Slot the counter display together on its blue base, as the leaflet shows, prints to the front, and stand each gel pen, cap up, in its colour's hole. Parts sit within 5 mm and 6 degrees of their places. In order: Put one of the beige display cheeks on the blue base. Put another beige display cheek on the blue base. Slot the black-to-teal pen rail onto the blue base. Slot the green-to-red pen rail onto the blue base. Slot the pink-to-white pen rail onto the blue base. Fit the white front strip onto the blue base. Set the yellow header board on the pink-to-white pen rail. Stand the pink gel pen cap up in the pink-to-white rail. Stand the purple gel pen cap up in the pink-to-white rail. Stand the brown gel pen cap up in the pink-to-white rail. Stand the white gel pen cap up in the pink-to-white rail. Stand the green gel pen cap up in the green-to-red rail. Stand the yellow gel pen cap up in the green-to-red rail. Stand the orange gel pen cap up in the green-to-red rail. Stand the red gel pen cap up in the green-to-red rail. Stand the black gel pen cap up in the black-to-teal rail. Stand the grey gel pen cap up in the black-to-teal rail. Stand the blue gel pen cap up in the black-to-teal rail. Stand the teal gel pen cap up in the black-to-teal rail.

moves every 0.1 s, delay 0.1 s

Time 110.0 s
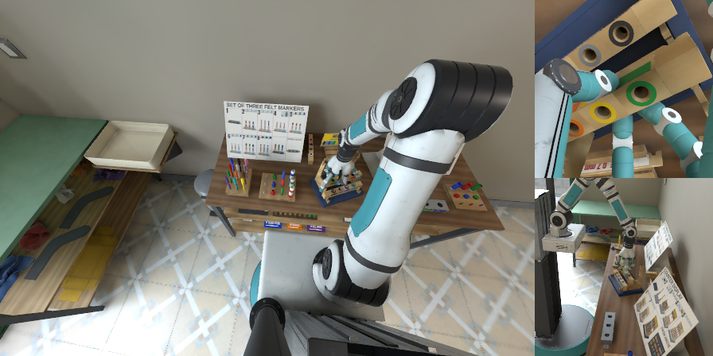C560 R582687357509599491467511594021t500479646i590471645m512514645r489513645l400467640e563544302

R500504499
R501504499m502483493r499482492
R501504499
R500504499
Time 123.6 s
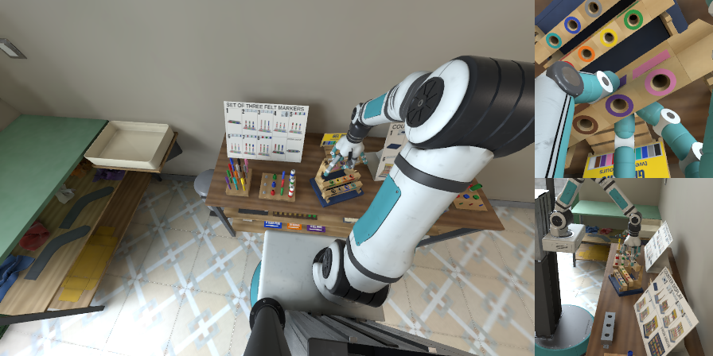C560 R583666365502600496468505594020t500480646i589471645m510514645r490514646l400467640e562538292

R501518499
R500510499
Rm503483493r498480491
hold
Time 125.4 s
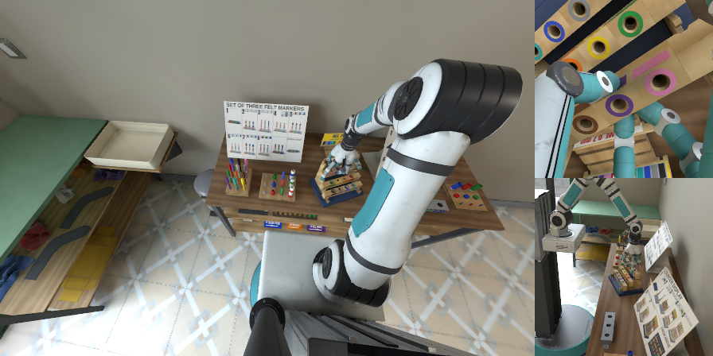C560 R583680367502600495469506595020t500480646i589471645m510514645r490514646l400467640e564543301

R500504499
R500504499
R501504499
R501505499
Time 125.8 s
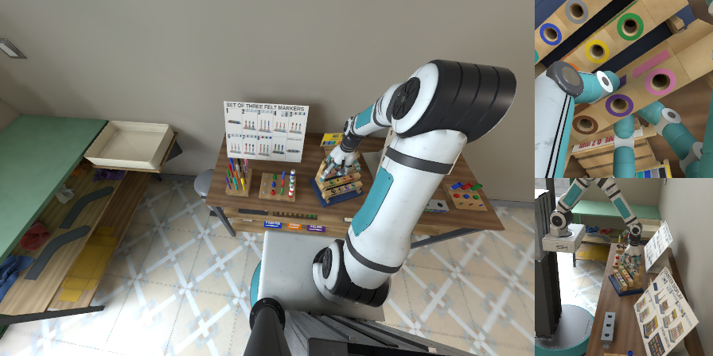C560 R583682366502600495469506595021t500480646i589471645m511514646r490514646l400467640e564544302

R500505499
R500504499
R500503499
R501502499
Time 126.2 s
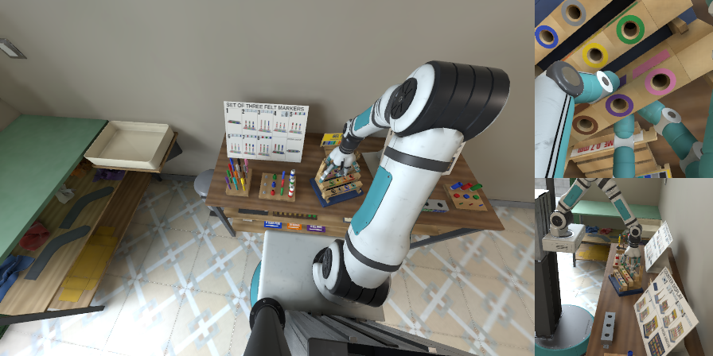C560 R583684366502600495469506595021t500480646i589471645m511514646r490514646l400467640e565545304

R501502499
R500502499
hold
R500500499t500525483r495480491
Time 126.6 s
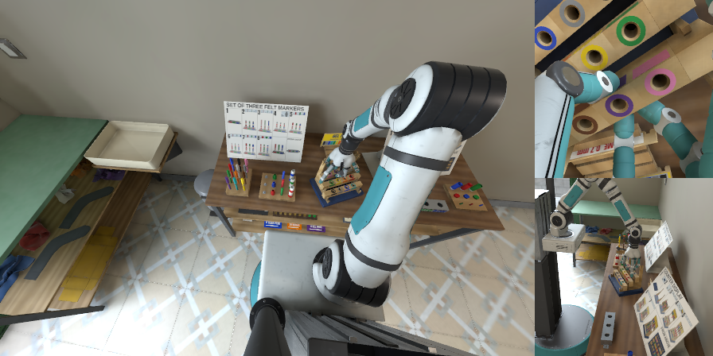C560 R583685366502600495469506595021t500480646i589471645m511514646r490514646l400467640e565546305

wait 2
Rt500517490m501490496r499488495
Rt500504498m501497499r499497499
Rt500499500m500501500r500501500
Rm501501500r499501500
hold
Rt500500499m502500500r498500500
Rt500497500m503503500r497502500
Rt500495500i510497495m505505500r494506500l495498496
Rt500495500i513496492m504506500r495506500l493498495
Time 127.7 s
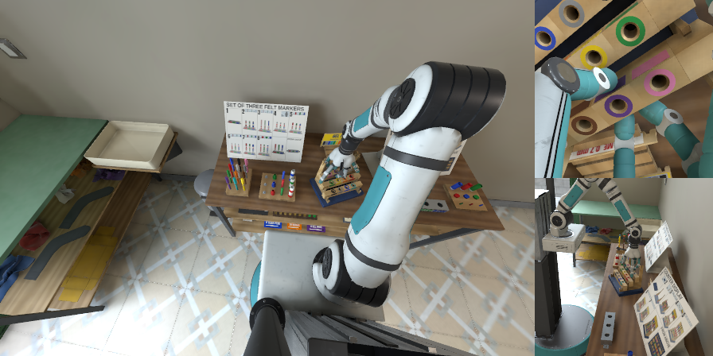C560 R583686366502600495469506595026t500477646i589471645m513516646r489516646l400467640e565546305

Rt500498500i513496492m502504501r497504501l493498495
Ri513496491l493498494
Rl495498495
Ri508498494
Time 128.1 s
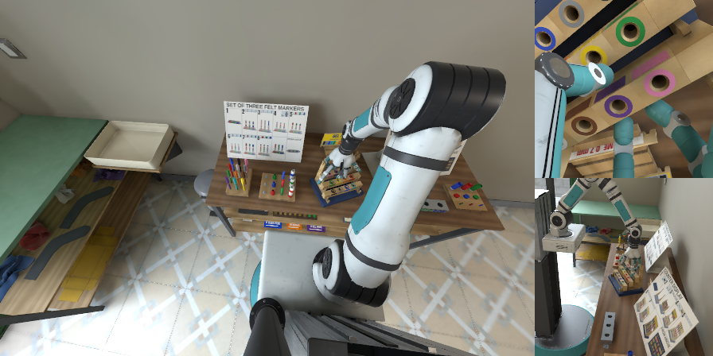C560 R583686366502600495469506595038t500473647i604466636m516522646r484522647l393465635e565546305

Ri505499496l497499498
hold
R501498499i502499498l496499497
R501493499l495499496
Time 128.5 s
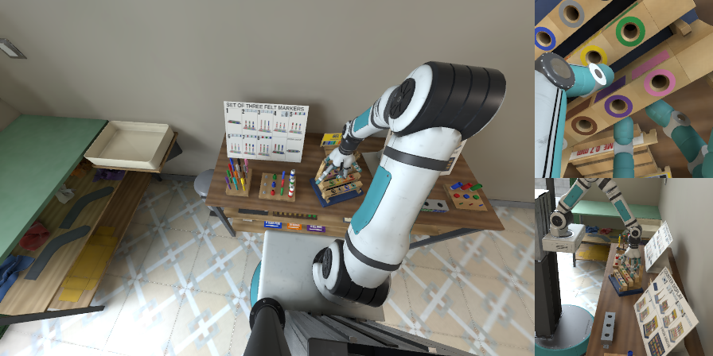C560 R583686366502600495469506595038t500473647i612464630m516522647r484522647l392465634e565546305

R500486499
R500477499
R500470499
R501465499
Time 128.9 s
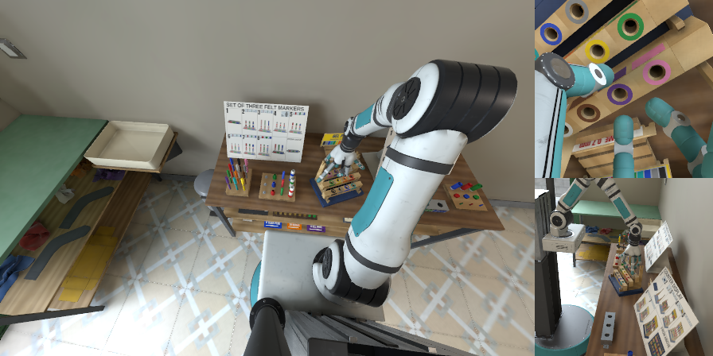C560 R583680366502600495469505595038t500473647i612463630m516522647r484522647l388464630e564544301

R501463499
R500463499
R500466499
R500475500
